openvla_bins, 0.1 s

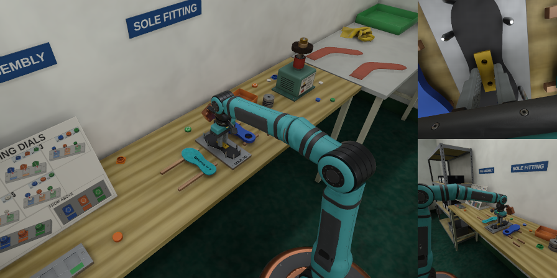R 63 17 1367, 1 74 67, -74 46 -50, 20. Camera 976, -1 -74 -68

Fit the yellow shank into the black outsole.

128 128 128 128 128 128 0
